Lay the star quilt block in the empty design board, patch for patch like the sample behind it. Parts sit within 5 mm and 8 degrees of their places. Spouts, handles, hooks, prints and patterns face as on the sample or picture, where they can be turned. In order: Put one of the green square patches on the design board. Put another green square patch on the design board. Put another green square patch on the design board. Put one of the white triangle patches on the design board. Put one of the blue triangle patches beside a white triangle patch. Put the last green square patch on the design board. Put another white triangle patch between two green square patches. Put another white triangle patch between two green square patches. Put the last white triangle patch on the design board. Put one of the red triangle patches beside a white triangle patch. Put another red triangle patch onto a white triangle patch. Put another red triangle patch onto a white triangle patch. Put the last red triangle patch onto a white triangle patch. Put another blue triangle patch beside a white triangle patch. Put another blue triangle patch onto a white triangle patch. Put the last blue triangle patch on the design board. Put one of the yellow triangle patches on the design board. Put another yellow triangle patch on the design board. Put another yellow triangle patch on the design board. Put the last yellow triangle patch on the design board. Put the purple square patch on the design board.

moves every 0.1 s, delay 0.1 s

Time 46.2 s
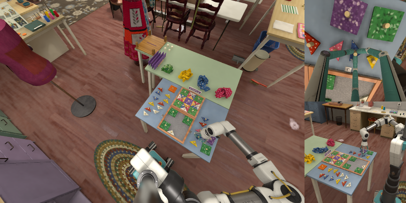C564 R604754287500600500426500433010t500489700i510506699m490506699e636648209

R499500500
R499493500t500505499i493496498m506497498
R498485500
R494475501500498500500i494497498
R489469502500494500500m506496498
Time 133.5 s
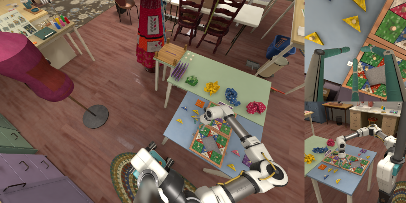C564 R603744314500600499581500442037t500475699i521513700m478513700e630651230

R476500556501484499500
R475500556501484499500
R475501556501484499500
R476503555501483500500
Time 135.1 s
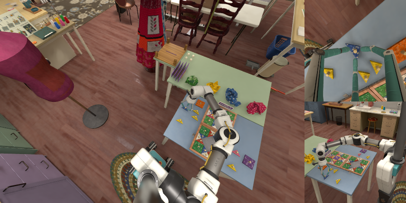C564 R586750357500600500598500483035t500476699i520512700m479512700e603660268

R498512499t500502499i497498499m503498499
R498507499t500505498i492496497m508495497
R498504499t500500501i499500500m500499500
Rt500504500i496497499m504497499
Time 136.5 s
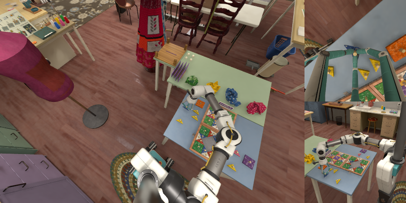C564 R587746355500600501598500483009t500489699i509505698m491505698e605659267

R523488455499499500500
R527495448500499500500
R529499444
R529500443500499500500
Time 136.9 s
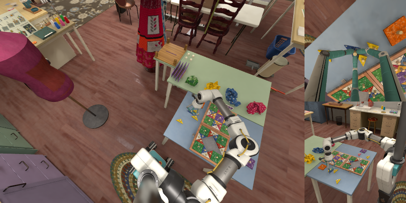C564 R594742342500600500599500484009t500489699i509505698m491505698e616653255

R529501443499499500500
R530500443499498500500
R530500443
R529500443
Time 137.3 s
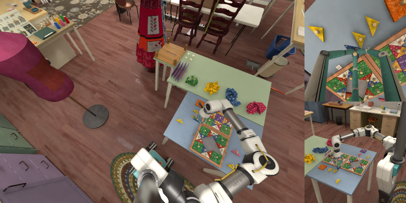C564 R606742321500600501599500486009t500489699i509505698m491505698e628651237

R529500443499499500500
R529501444499499500500e514502448
R529501444499499500500e511502448
R529500444499499500500e508502447
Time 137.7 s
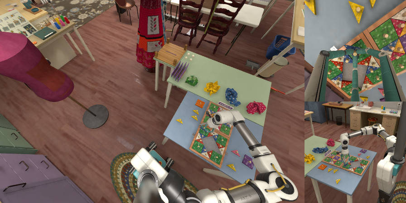C564 R617742301500600501599500487009t500489699i509505698m491505698e635651216

R529500443e505502447
R529500443499498500500e502503448
R529500443e499504449
R529501444e497506450
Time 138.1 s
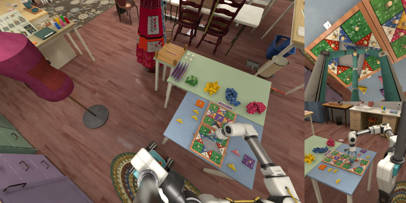C564 R628742282500600501599500489009t500489699i509505698m491505698e637650196

R527504447499499500500e495506454
R524509452e494507460
R519513464
R512517475
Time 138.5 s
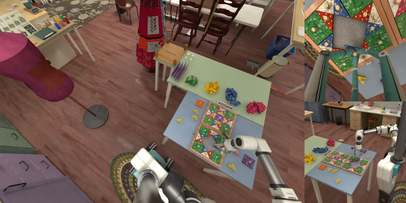C564 R637743264500600500599500490009t500489699i509505698m491505698e635652177

R505517488
R501514495
R499508499
hold
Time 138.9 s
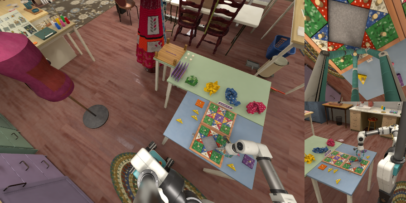C564 R640749260500600500599500490009t500489699i509505698m491505698e634654172

hold
hold
R498504500500499499500
R498508500
R499510499500499500500
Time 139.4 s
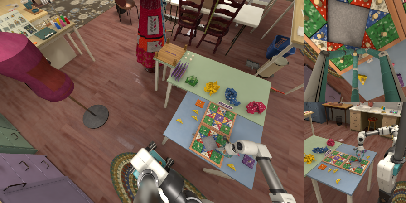C564 R640749260500600500599500490009t500489699i509505698m491505698e634654172

R500509497
R500506497t500502500i495496498m506496498
hold
R498501499
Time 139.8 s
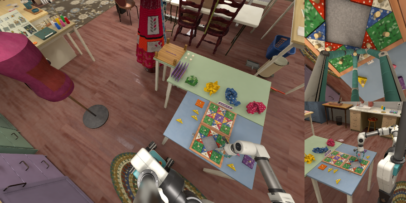C564 R640753260500600500600500491009t500489699i509505698m491505698e634655172

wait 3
Ri496498499m503498499
Rt500501500i499499500m501499500
Rt500499500i501500500m499500500
R498498500t500498500i501501500m499501500
R499491499t500498500i502501500m498501500
R500484497t500497500i502501500m498501500
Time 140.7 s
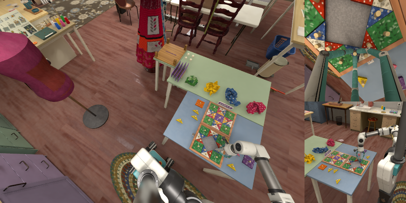C564 R640753259500600500600500491012t500486699i510505699m490505699e634655172

R505479490t500494500i505503500m495503500
R512479481t500490500i510506500m490506500
R522485468t500492500
R531492457i506504501m494504501
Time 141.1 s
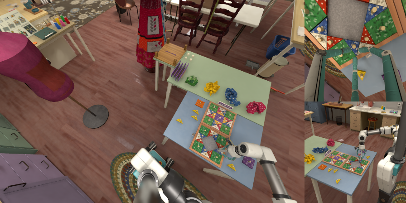C564 R642747256500600500600500491025t500479699i516509699m484509699e633654168

R536499450500501500500
R537504449
R531509456
R524513466
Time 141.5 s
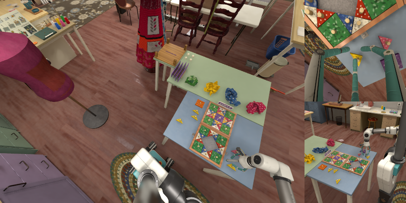C564 R654745241500600500600500490038t500475699i522513700m478512700e628655155

R514513479
R507510489
R501506496
hold
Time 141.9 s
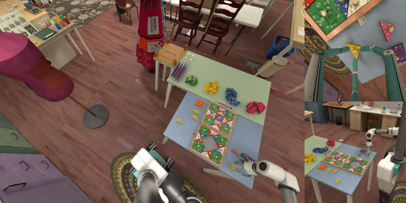C564 R661750232500600500600500490038t500475699i522513700m478512700e625656150

hold
hold
R498506500t500502500i497498500m503499500
R498512500t500508500i492496500m508496500e507500513
R498514500t500512500i489494500m511494500e507500513
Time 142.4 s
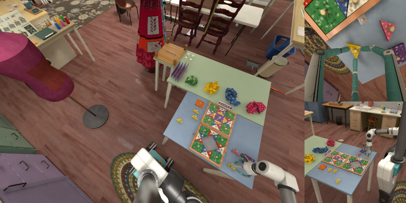C564 R661750232500600500600500490036t500476699i521512700m479512700e625656150

R499511501t500511500i490495500m510494500
Rt500504499i494496498m506496498
R498503500t500501500i498499500m502499500
Rt500502499i497498499m503498499
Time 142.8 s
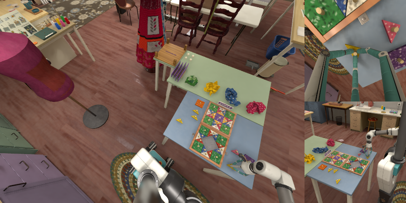C564 R661755232500600500600500490010t500488699i510506699m490506699e626656151

R498501499t500506499i493496498m507496498
hold
hold
hold
R498493500
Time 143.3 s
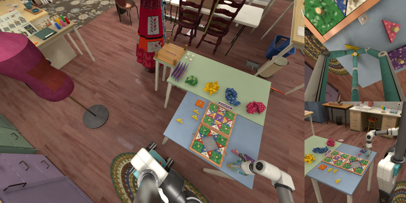C564 R662755232500600500600500490008t500489699i509505699m491505699e626656151

R498485500
R497474503500503500500
R494469506500508500500
R488471514500517500500
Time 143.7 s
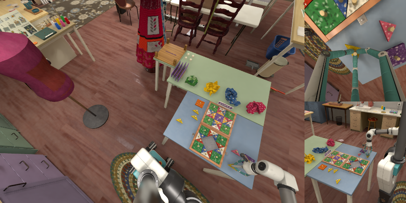C564 R661749232500600500599500488008t500489699i509505699m491505699e625656150

R483478523500527500500
R477488532500538500500
R474495538500545500500e517494536
R472499540500548500500
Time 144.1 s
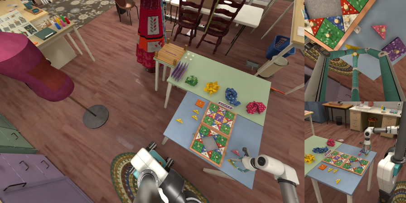C564 R657742239500600500592500462008t500489699i509505699m491505699e627654154

R471499541500549500500
R470500541500550500500
R471501541501550500500
R473504539501547500500
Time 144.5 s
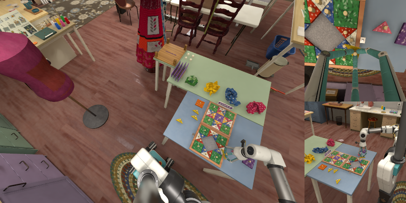C564 R646742255500600500550500413008t500489699i509505699m491505699e631652165

R475508535501542500500
R480513526500533500500
R486517517500523500500e506503528
R492516509e504504520
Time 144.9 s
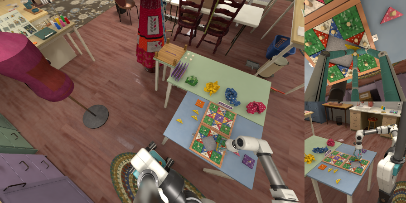C564 R639744265500600500508500400008t500489699i509505699m491505699e635653176

R497513503501505500500
hold
R499504499
hold
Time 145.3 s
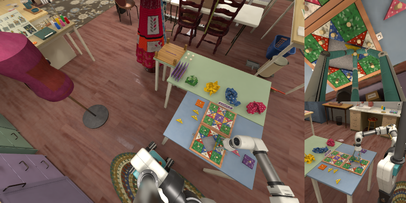C564 R638748267500600500497500400008t500489699i509505699m491505699e635653179

hold
hold
R498504499500501500500
R498508498
R500510498
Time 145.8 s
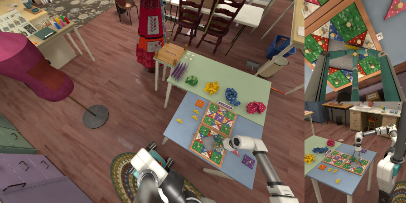C564 R638749267500600501497501400008t500489699i509505699m491505699e635653179

R501509498
R501506498
hold
hold
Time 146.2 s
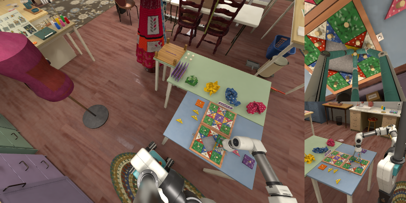C564 R638752267500600501496501400008t500489699i509505699m491505699e635654179

hold
R498501500i495497498m505498498
Rt500501500i498499500m502499500
R498500500t500499500i501500500m499500500
R498497500t500498500i501501500m499501500
R498491500t500498500i502501500m498501500
R497485502499499500500t500498500i502501500m498501500
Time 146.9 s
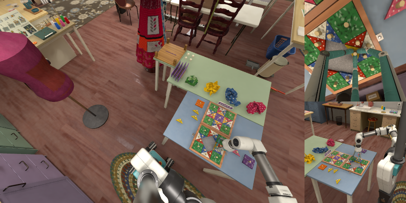C564 R638752267500600501496501400012t500487699i510506699m490506699e635654178

R493480509499495499500t500495500i505503500m495503500
R489480519500490499500t500489500i509505500m490505500
R483485533500483500500t500490500i509505500m491505500
R478491544500478500500
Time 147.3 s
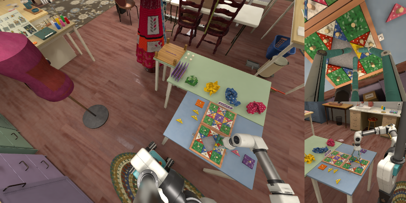C564 R637746269500600500502500400025t500481699i516509700m484509699e636652181

R473497551500474500500e503499561
R471499555500472500500m499501500
R471500555500471500500
R471501555500470500500
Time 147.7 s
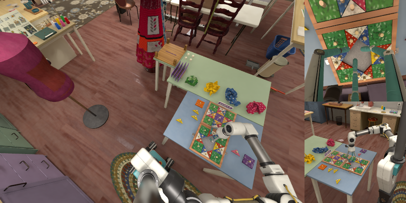C564 R629745286500600500530500405037t500475699i522512700m478512700e637651198

R471501555500470500500
R471500556501471500500
R471500556501471500500
R471500555501471500500
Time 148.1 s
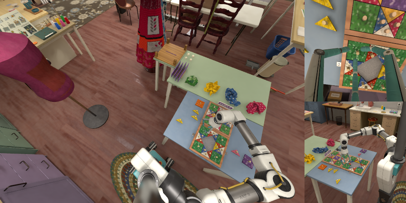C564 R619745308500600499565500424038t500475699i522512700m478513700e635653218

R472503554501471499500
R473506552501473499500
R477510544501477499500e476511550
R481512534500482500500
